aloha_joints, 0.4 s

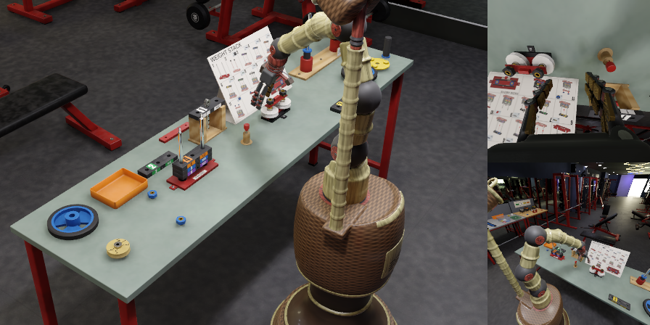R joints 25 -9 25 111 3 31 -26, 513 -213 156, 35 -13 -93, 3 99 -13, 74. Torso joints 96. Base. Camera -687 1802 1463, 44 -69 -57, -84 -54 1
[0.430, -0.156, 0.437, 1.938, 0.048, 0.539, -0.460, 0.56, 0.096, 0.000, 0.000, 0.000]

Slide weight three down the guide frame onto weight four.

[0.634, -0.087, 0.445, 1.866, 0.036, 0.484, -0.217, 0.56, 0.096, 0.000, 0.000, 0.000]
